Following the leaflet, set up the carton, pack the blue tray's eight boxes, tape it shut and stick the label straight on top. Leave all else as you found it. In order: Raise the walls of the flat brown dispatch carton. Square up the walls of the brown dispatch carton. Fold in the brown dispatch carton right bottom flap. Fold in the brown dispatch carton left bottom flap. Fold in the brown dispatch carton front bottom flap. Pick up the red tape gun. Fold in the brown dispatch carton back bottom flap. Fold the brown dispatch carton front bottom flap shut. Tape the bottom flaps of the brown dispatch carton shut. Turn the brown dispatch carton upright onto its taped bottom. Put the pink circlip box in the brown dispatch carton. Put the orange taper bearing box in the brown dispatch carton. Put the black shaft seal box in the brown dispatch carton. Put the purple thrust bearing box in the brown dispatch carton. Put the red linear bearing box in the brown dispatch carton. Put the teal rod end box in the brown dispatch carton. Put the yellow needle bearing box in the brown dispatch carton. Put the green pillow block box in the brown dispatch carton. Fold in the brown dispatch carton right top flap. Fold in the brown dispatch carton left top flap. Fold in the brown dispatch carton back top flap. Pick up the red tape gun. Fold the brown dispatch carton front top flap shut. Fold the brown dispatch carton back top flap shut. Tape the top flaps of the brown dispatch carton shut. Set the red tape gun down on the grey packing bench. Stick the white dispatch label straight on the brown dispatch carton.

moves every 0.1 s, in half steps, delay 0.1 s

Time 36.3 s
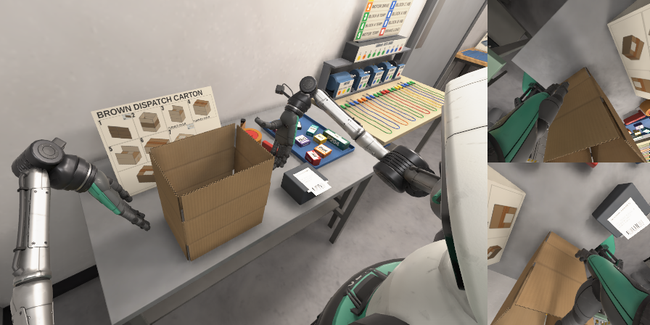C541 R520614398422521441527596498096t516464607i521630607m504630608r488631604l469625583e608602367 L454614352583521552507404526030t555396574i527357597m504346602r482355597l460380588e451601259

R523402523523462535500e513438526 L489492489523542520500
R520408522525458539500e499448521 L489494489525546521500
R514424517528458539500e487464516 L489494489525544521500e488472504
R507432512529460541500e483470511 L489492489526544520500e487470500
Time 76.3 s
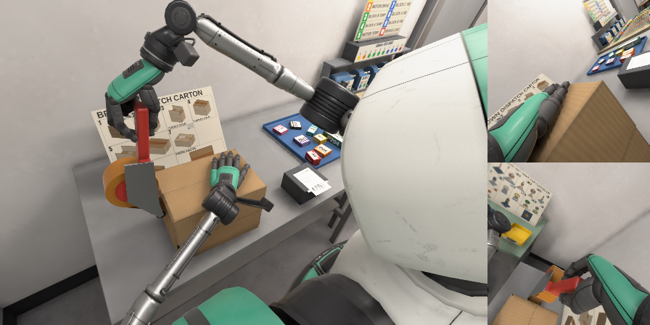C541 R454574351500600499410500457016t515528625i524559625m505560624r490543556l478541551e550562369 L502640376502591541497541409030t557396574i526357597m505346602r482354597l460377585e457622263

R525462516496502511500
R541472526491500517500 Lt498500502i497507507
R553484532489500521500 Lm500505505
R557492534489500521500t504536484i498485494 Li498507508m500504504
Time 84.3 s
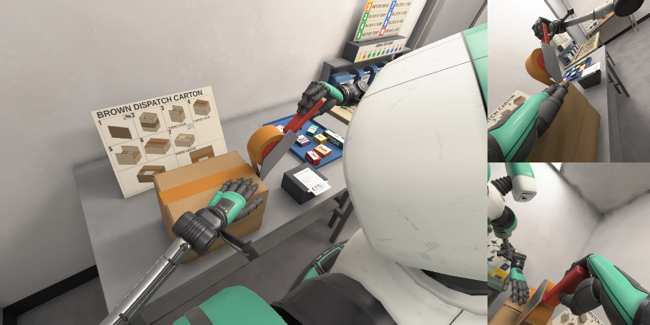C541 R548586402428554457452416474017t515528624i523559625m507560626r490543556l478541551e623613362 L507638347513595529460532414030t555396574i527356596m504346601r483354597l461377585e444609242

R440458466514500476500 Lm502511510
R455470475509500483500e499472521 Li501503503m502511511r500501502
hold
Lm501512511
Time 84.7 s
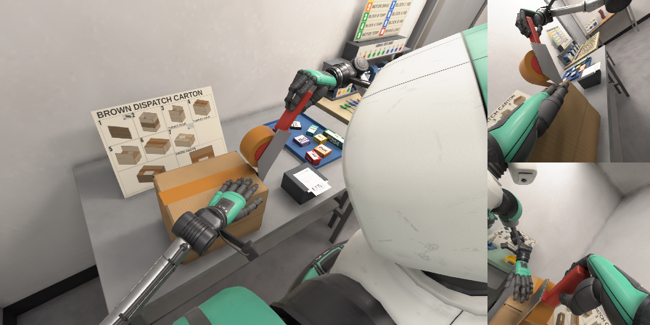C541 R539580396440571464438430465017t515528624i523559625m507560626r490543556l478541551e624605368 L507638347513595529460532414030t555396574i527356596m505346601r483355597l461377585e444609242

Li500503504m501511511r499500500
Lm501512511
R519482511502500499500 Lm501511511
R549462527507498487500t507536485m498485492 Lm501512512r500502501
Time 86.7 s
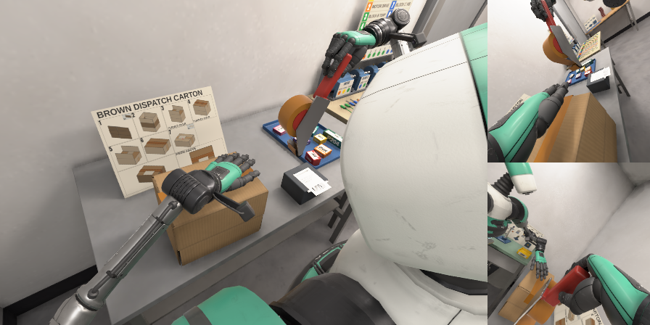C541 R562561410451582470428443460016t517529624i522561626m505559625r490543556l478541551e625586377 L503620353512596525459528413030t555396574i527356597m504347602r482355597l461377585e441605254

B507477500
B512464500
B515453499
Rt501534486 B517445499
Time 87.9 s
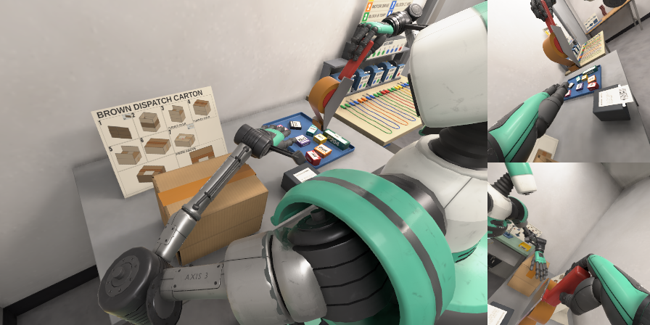C541 R591562446450582470429442460016t514529624i522560626m505560626r490543556l478541551e652587412 L531621390511596524459527413030t555396574i527356597m504347602r482355597l461377585e468605290

hold
hold
R499504506500498500500
R469526509505494491500
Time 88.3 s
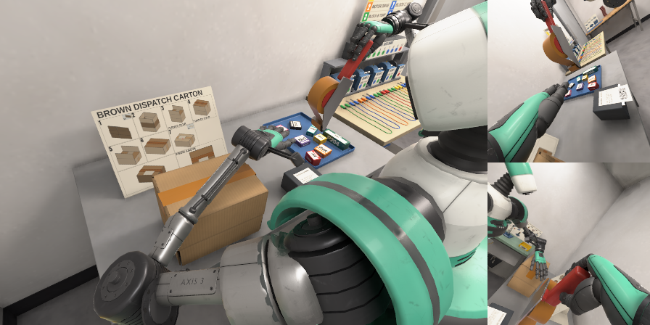C541 R590562446451582470428443460016t514529624i522560626m505560626r490543556l478541551e652586412 L530620389512596525459527413030t555396574i527356597m504347602r482355597l461377585e468605289

R431550513512488480500e458488521
R414566517517484474500e447482524
R414568520520484474500e446476522
R416568520521484475500e441478519
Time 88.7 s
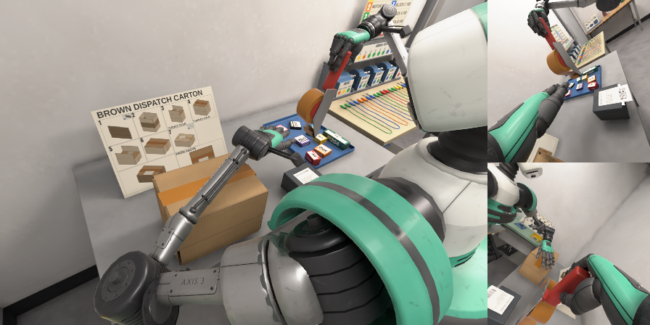C541 R577573448467591475425458448016t514529624i523560626m505561626r490543556l478541551e645584415 L530620388512596525459528413030t555396574i527356597m504347602r482355597l461377585e468605289

R418568519524484479500e434484516
R418570516527484479500e429490513
R417568517527486479500e426490510
R415568518528486481500
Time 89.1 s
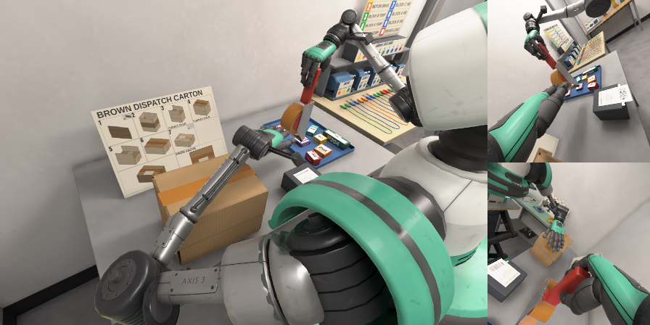C541 R560589453485598488427481434016t514529624i523560626m505561626r490543556l478541551e631581419 L530620389512596525459527413030t555396574i527356597m504347602r482355597l461377585e468605289

R418566519528486483500t502534486m501484492
R435552524529492498500
R452536533528498516500
R463530537527500527500
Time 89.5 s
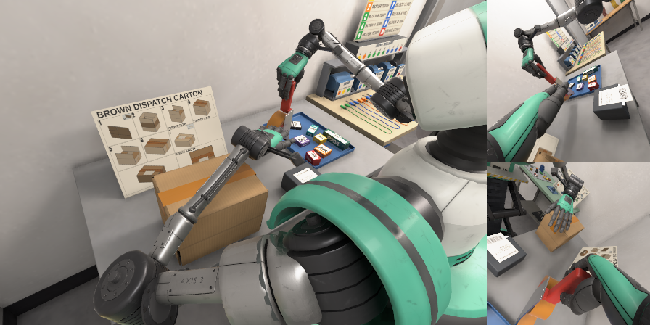C541 R545602458493600506431499427016t513529624i523559625m507561626r490543556l478541551e617580419 L530620389512596525459528413030t555396574i527356597m504347602r482355597l461377585e468605289

R463532537525500529500
R463536537525500526500
R462540535524500524500t505534486i498485494m498483491
R463542534523502525500
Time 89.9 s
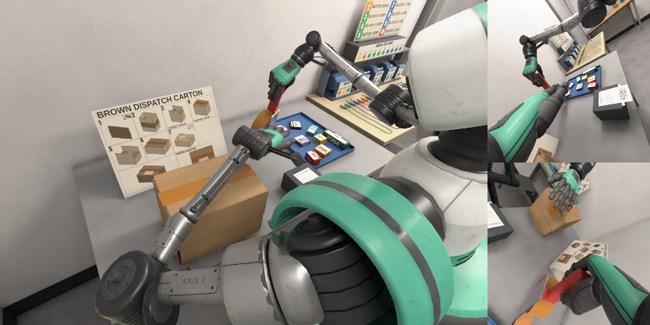C541 R536610467475594523432499427016t513529624i523559625m507561626r490543556l478541551e617584418 L530620389512596525459528413030t555396574i527356597m504347602r482355597l461377585e468605289

R466542532523502525500
R485540517523500525500
R503538498523500525500
R525540477523500525500
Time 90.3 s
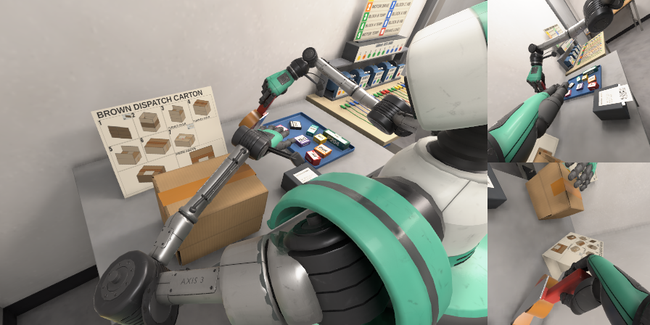C541 R530619472460585536432499427016t514529624i523559625m507561626r490543556l478541551e618592416 L530620389512596525459528413030t555396574i527356597m504347602r482355597l461377585e468605289

R540540463524500524500
R546544459524500524500
R542546459521500524500t505534486
R537550463514500517500
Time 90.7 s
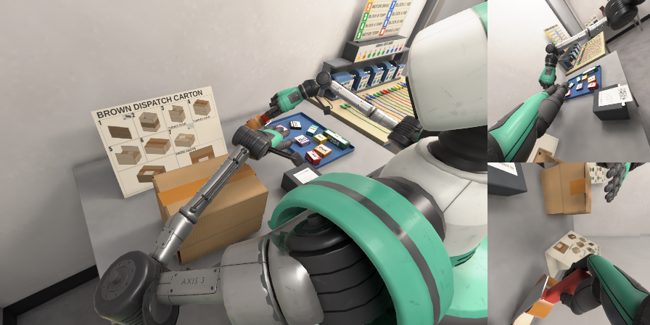C541 R538628466448570549431500427016t513529624i523559625m507561626r490543556l478541551e637604410 L530620389512596525459528413030t555396574i527356597m504347602r482355597l461377585e468605289

R534552466507500509500
R531556471
R529558472t508534486m498481490
R527560473
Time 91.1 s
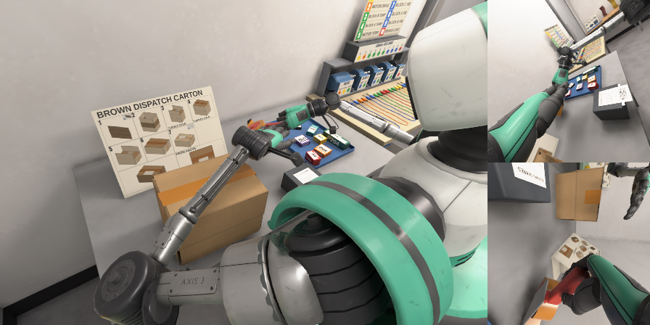C541 R544639459444564553431499427016t510530624i523559625m507563626r490543556l478541551e650610401 L530620388512596525459528413030t555396574i527356597m504347602r482355597l461377585e468605289

R525562477t512533486
R522564480497498500500
R518566484m502482492
R513568484
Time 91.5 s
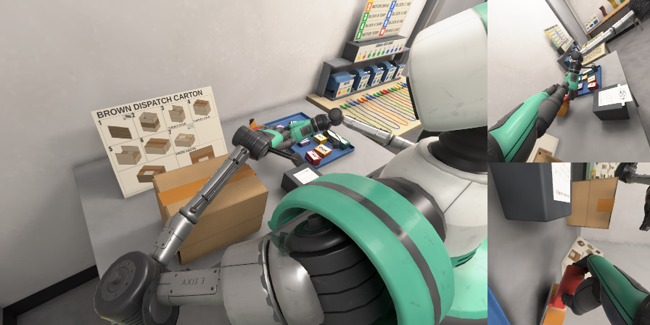C541 R550651455443563553432500427016t510529624i523559626m503561625r490543556l478541551e655613396 L530620388512596525459528413030t555396574i527356597m504347602r482355597l461377585e468605289

R512568486
R508552491
R506534495i497482493m500484493
R503516498
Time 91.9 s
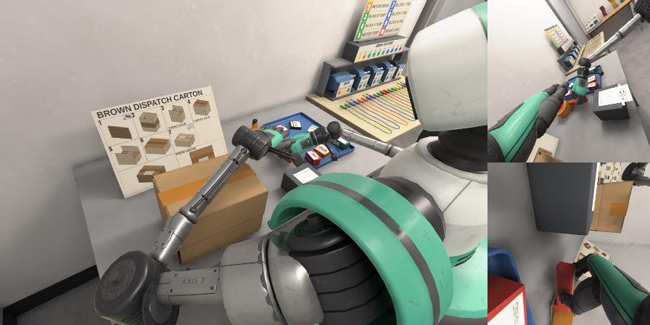C541 R552664452443563553432499427016t516529624i524561626m505559624r490543556l478541551e655617391 L530620389512596525459528413030t555396574i527356597m504347602r482355597l461377585e468605289

hold
R499498498
R499498498498500497500
hold
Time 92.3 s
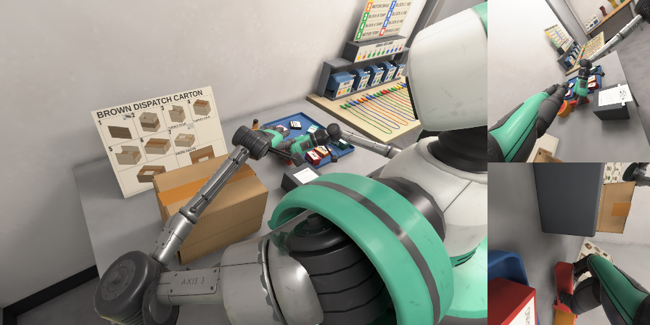C541 R552665452443564552432499427016t517529624i523561626m506559624r490543556l478541551e654618391 L530620389512596525459528413030t555396574i527356597m504347602r482355597l461377585e468605289

Rt505535485i497481492m499487494
R500500500500500500500t503527490i498486494m499490495
Rt501509498i500495499m500496499
Rt500499500i500501500m501500500
Rt500499500i500501500m501501500
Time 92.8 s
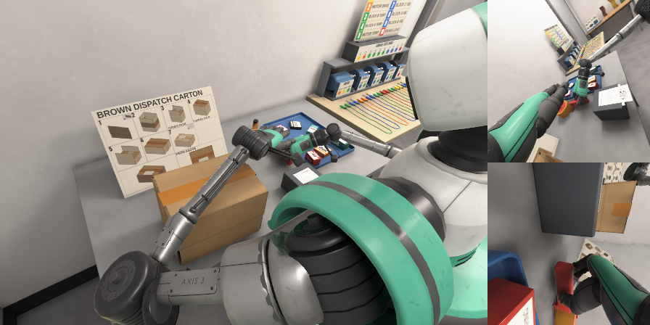C541 R552665452444564553432500427017t516528624i524561626m505559624r490543556l478541551e654618391 L530620388512596525459528413030t555396574i527356597m504347602r482355597l461377585e468605289

Rt500499500i499502500m500502500
Rt500499500i500502500m500502500
Rt500496499i500506499m500506500r500499501l500499501
Rt499490499i500511499m500511500r500499502
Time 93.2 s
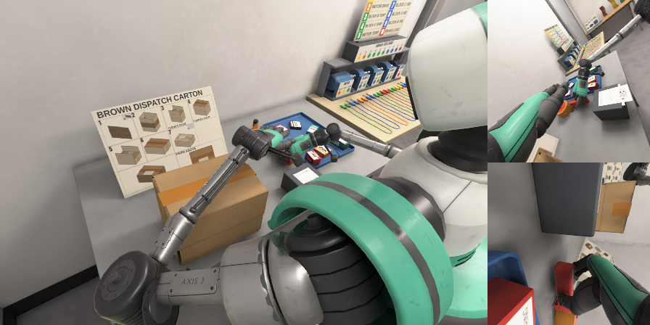C541 R552665452444564552432500427023t517526625i523564626m506562625r490543556l478541551e654618391 L530620389512596525459528413030t555396574i527356597m504347602r482355597l461377585e468605289

Rt499487500i500515500m500516501r500498506l500499504
Rt499489500i500513500m500515501r500499504l501499504
Rt499494500l501499506
Rr500498503
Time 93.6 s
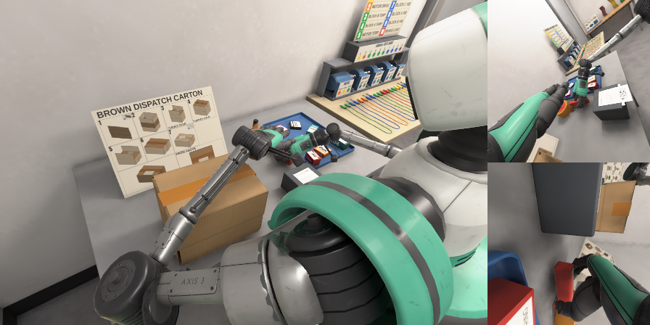C541 R552665452444564552432500427052t515513624i523580626m506580625r490541561l478540555e654618391 L530620388512596525459528413030t555396574i527356597m504347602r482355597l461377585e468605289

Rr500498504l501500504
hold
R500494500
R500470500r500501501e512482509
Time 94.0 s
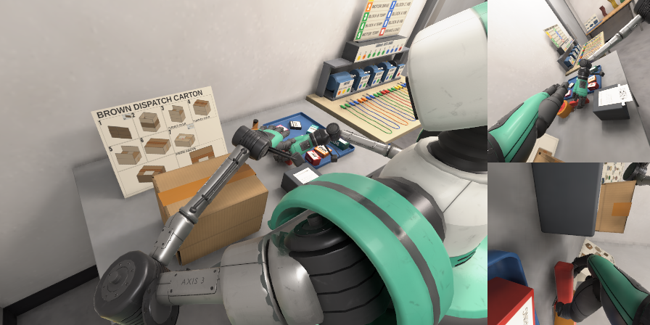C541 R552665452444564552432499427056t515511624i524582626m506582625r490539565l479539559e654618391 L530620388512596525459528413030t555396574i527356597m504347602r482355597l461377585e468605289

R500440500
R502414499r500501501
R502400499
R500392500
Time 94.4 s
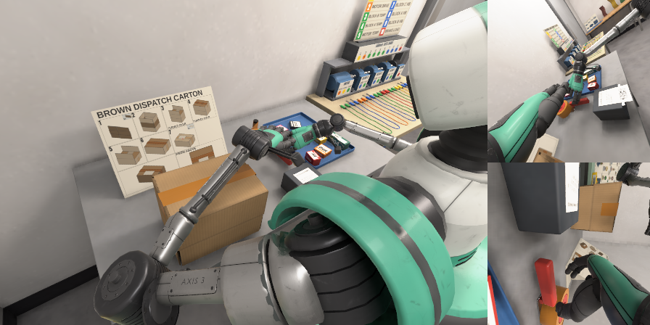C541 R552652452444564552431500427056t515511624i524582626m506582625r490540566l479539560e657613394 L530620389512596525459528413030t555396574i527356597m504347602r482355597l461377585e468604289

R500400500
R500436500
R500476500
hold
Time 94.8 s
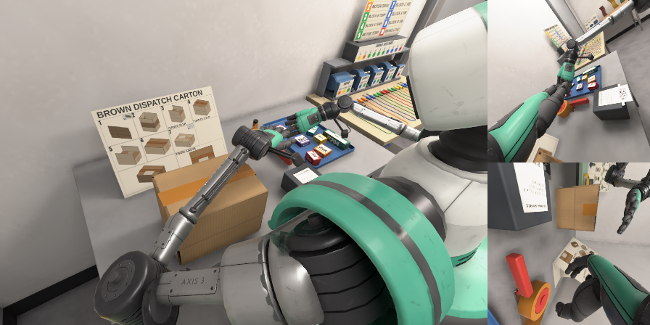C541 R552635452444564552432500427056t515511624i524582626m506582625r490540566l479539560e661606397 L530620388512596525459528413030t555396574i527356597m504347602r482355597l461377585e468604289

hold
hold
B497504500
B492512500
B487520500
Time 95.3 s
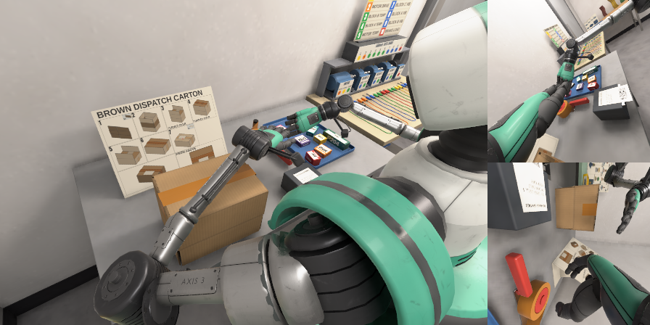C541 R552635452444564552432499427056t515511624i524582626m506582625r490540566l479539560e660606396 L530621388512596525459527413030t555396574i527356597m504347602r482355597l461377585e468604289

B482527500
B478534501
B475539501
B473541500
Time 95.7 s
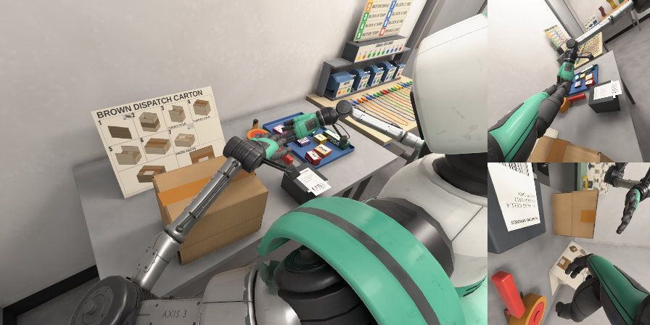C541 R547635440444564552432499427056t515511624i524582626m506582625r490540566l479539560e655606385 L525620376512596525459527413030t555396574i527356597m504347602r482355597l461377585e463604277

B472542500
B473541500
B475539500
B477535500
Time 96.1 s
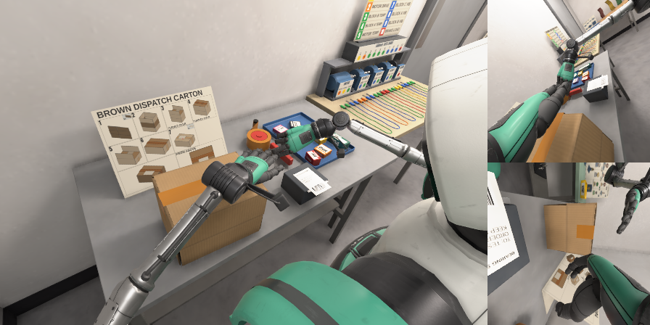C541 R539635420444564552432500427056t515511624i524582626m506582625r490540566l479539560e648606366 L517620357512596525459528413030t555396574i527356597m504347602r482355597l461377585e455604257

B481529501
B486521501
B492513500
hold
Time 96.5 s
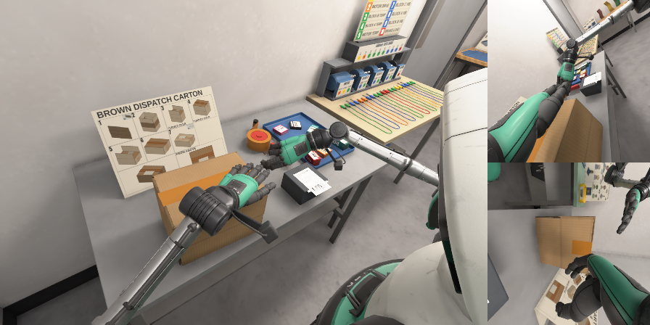C541 R533635406444564552432500427056t515511624i524582626m506582625r490540566l479539560e642606352 L511620342512596525459528413030t555396574i527356597m504347602r482355597l461377585e450604244

hold
hold
hold
hold
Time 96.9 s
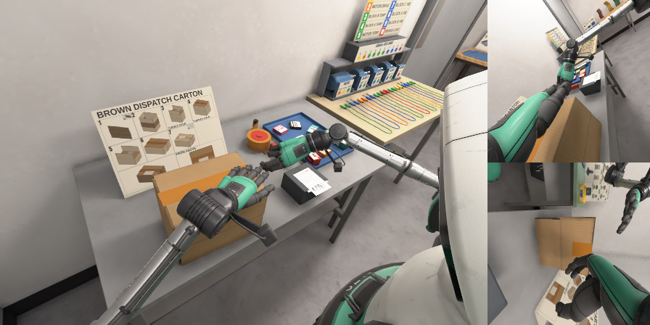C541 R533635406444564552432499427056t515511624i524582626m506582625r490540566l479539560e641606351 L511621342512596525459527413030t555396574i527356597m504347602r482355597l461377585e449604242

hold
hold
hold
Rt502501501i500501500
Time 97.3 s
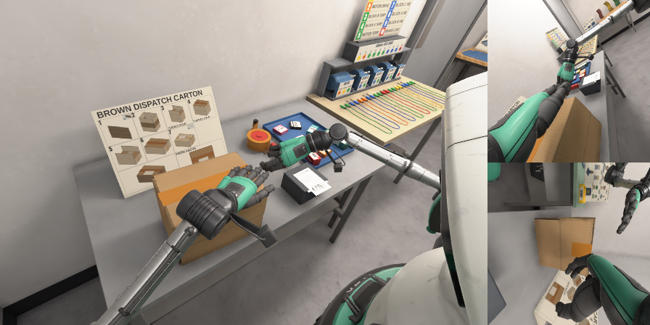C541 R533635405444564552432500427056t515511624i524582626m506582625r490540566l479539560e641606351 L511620342512596525459528413030t555396574i527356597m504347602r482355597l461377585e449604242

Rt522513501i501514499m500507501r499500502
Rt546535491i502531494m500527501r499503524l500498508
Rt551557473i503549480m499551491r495536552l495511533
Rt529568458i502546473m498554482r493589539l486549542
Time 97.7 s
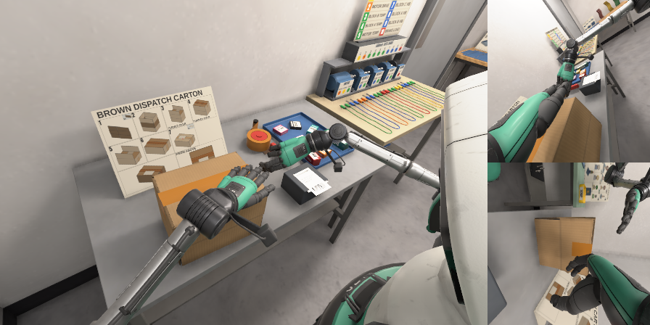C541 R533635405444564552432500427056t539524625i525597624m506592627r490539573l479539562e641606351 L511620342512596525459528413030t555396574i527356597m504347602r482355597l461377585e449604242

Rt497560458i501527480m498537481r494594508l478576519
Rt483537474i500510490r497565479l486569492
Rt486514492i500503496m500509491l495533485
Rt492504499m500506494r500509491l501510492
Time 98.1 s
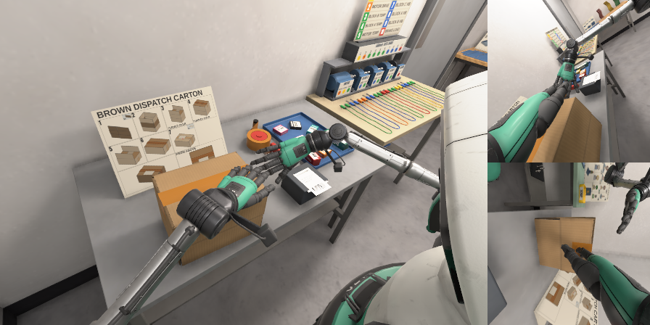C541 R533635405444564552432500427030t564599576i527641599m504647608r483636606l459610596e641606351 L511620342512596525459528413030t555396574i527356597m504347602r482355597l461377585e449604242

R500494497493502501500t496502500m500504496l500505495 L492498496499498496500
R500476487471512502500m500502498l500504496 L468494482496492482500
R501460479450520504500m500502498 L442490469494486469500
R499460473441522506500 L431488460494484464500
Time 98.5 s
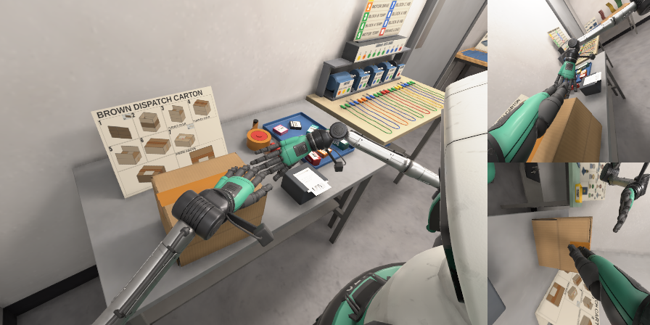C541 R533633404445568548429493430029t556604575i527643597m504653603r483644597l460622586e641606351 L509620341516596524462529412030t555396574i527356597m504347602r482355597l461377585e448603239

R499468473438522505500m500500499 L431488460493484462500
R501474476438524505500m500499501 L432488462492484463500
R503476478441524506500 L433488464492484463500
R503482475441524506500 L433490464492484463500
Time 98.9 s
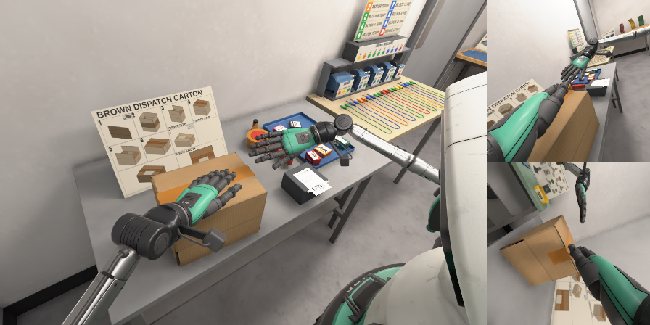C541 R533627398448582523420463452030t556604575i527643597m504653601r483645597l460622585e642604351 L495617332538590523481532407030t555396574i527356597m504347602r482355597l461377585e446594220

R503484475438522505500e513492494 L433490464493484462500
R501486476438522505500 L436492464493484462500
R501490476441524506500 L441494467492484463500
R503494475441524506500 L446498474492484463500
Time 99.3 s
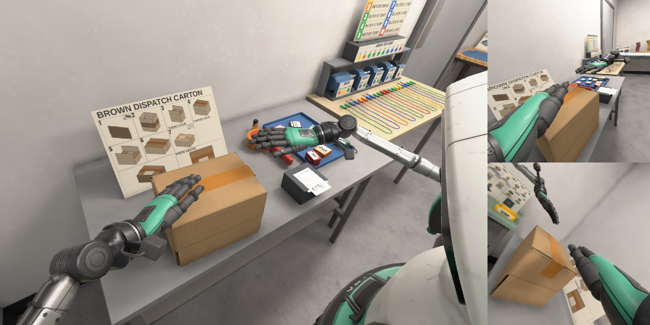C541 R533623392446584495417446487029t556604575i527643597m504653602r483645597l460622585e645603350 L482614325557578525501529404030t555396574i527356597m504347602r482355597l461377585e447582207

R503496475440522504500 L454502480493484462500
R503496475438522505500 L462508484492484461500
R503498475439522507500 L469512489492484461500
R505502473441522506500e526490482 L472516494493484462500
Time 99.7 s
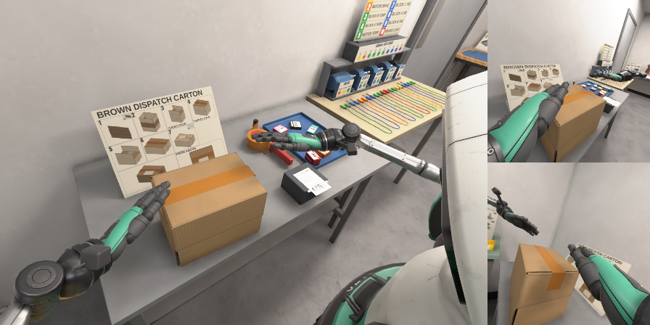C541 R534622386440574469420445525029t556604575i527643597m504653602r483645597l460622585e649602347 L472614321573562529520521404030t555396574i527356597m504347602r482355597l461377585e449574202

R505504473441522506500e526486482 L478522497493484462500
R503508472440524504500 L484526502492484463500
R503508472440524504500 L488526507492484463500
R504512469438522505500e519508470 L489528509494482464500
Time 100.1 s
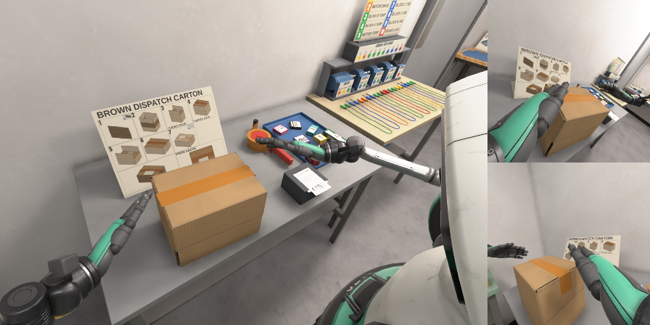C541 R534622380430554452429461559029t556604575i527643597m504653602r483645597l460622585e654600343 L468618321583543535535508407030t555396574i527356597m504347602r482355597l461377585e449577202

R504514469439522507500e517514466 L489530509494482464500
R504518469441522506500e516518462 L492530509492484463500
R504520469441522506500e516512465 L492530509492484463500e519556498
R502522468441522506500e515514460 L492530509493484465500e525562496
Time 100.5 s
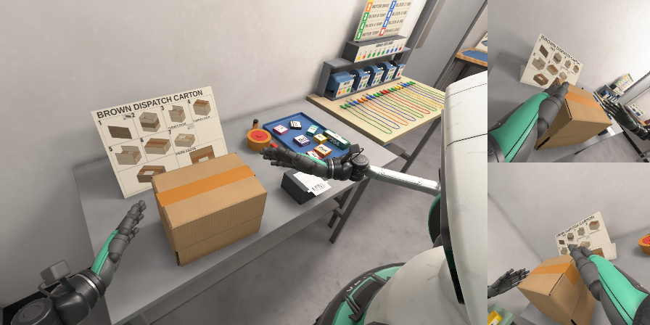C541 R535624373420527447442490581029t556604575i527643597m504653602r483645597l460622585e658602336 L465623323587522544547492412030t555396574i527356597m504347602r482355597l461377585e451586203

R504524469442520505500e513512464 L492528506494484467500e526556495
R504524476457516503500 L495520507495488474500e519538498
R494520479474510503500 L505514509496492482500e514528499
R466510473488504501500 L534504524e512532506
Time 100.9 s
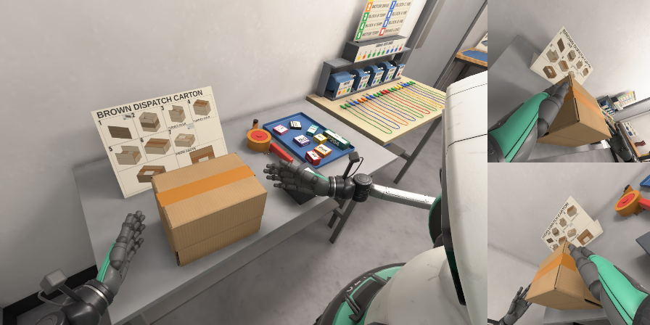C541 R535628367412504453455522587029t556604575i527643597m504653602r483645597l460622585e661604329 L464628325585504553552476418030t555396574i527356597m504347602r482355597l461377585e455597202

R447502468 L554500534499498498500e513536510
R455500475 L546498530e509526511
R468498482 L530498519e506516508
R478500485 L524500511
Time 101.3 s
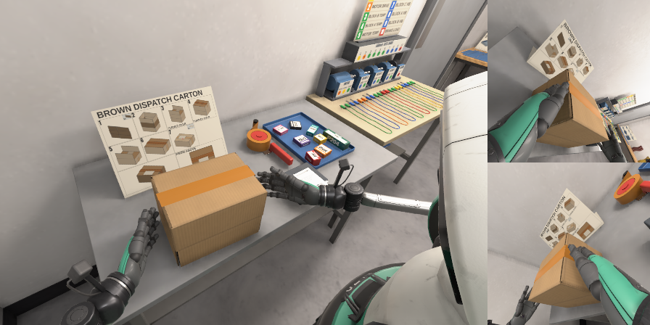C541 R526629361411501454456526586029t556604575i527643597m504653602r483645597l460622585e657606334 L473629331584501554553474419030t555396574i527356597m504347602r482355597l461377585e458604204

R482500486 L520500510
R489500493 L512500506
hold
Rm499496505r500499502 Lr500501502
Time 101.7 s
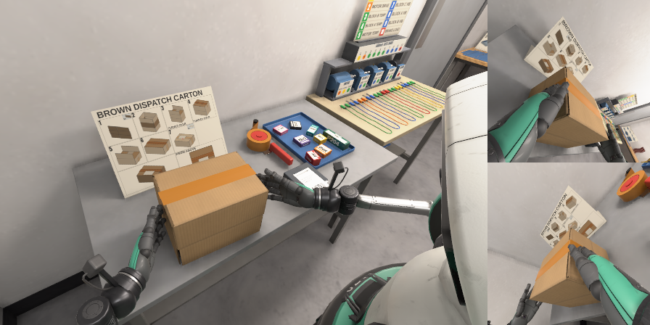C541 R523629360411501455457525587031t556604575i527644596m505656598r483645597l460622585e655606336 L475629332583502555554474420032t555396574i527356596m504344598r482355597l461377585e458605205

Lm500504505
R496494498497498500500m499495506r499500501 L504494502499504498500
R494478502489496496500 L502478506492504493500m500505506r500500501e485482507
R492462506484496492500m500494507 L500462510487502490500e473464508
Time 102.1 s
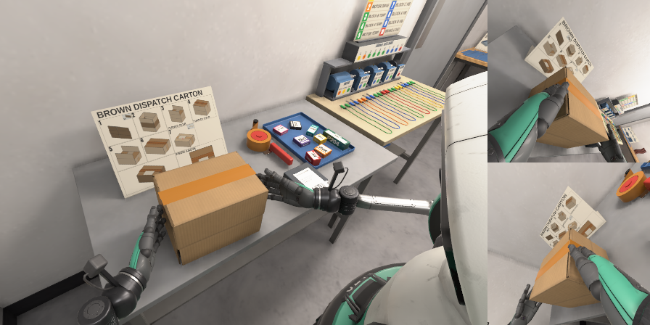C541 R523629360410502456458526587031t556604575i527644596m504656599r482645598l460622585e656605337 L475629332583502556554474420032t555396574i527356596m504344599r482355597l461377585e458604205

R492454509483496491500r501497503 L501456512483502488500r501500500
R495462509484496492500m500493508r501496504 L503462510484504490500m500506507
R495472507488496494500r501498502 L503472508489504493500
R495480504492494496500m501493508r501501498 L504480505492504493500m500507508
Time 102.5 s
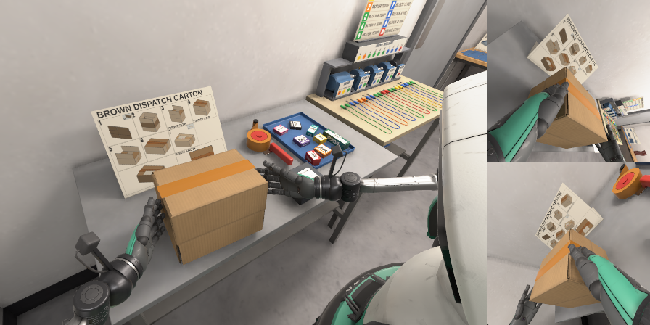C541 R522621362410502455460538583030t556604575i527643597m504655600r482644599l460622585e655589349 L474621335583503556553461424032t555396574i527356596m504344599r482354597l461377585e451594206

R492482503492494496500 L504484505492504493500m500508508
R492482503490496497500m501493507 L502484506493504495500m500508509r501501501
R492480503490496497500m502493507 L503484508493504495500m501508508r500501501
R491482502490494497500m502493508 L503484508494504492500m501508508
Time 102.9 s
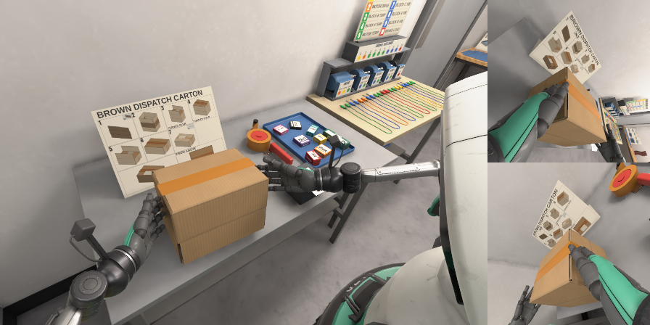C541 R522618364411503455461546580030t555604575i527643597m503654601r483645597l460622585e653579353 L474618336583504556551455427031t555396574i527356597m503345600r483355597l461377585e449589208

R491480502493494498500 L503482508494504492500m501508508
R491480502492494499500m502492508 L503482508492504493500m501508509
R488478501489494499500m501492508 L505482509491504492500m501508509
R488478501486494496500m501492508 L503482510491502492500
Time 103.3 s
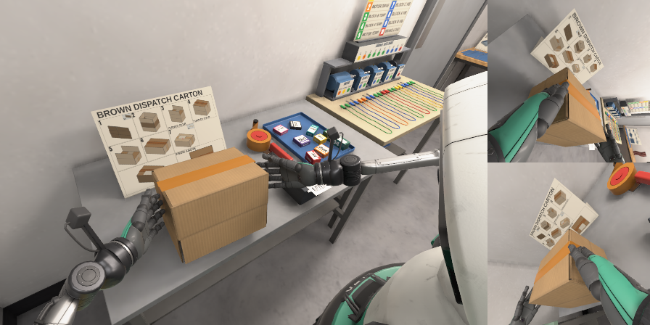C541 R521615365411503454462551577030t555604575i527643597m504654601r483645597l460622585e652574355 L473615337583504556550449430030t555396574i527356597m504346601r483355598l461377585e448587209

R488476504488494494500 L503482510488502491500
R489474506488494494500m501491510 L503482510488504491500
R491476505488494494500 L501482512490504490500m501508509
R489474509484494492500m501490510 L501480517486504488500
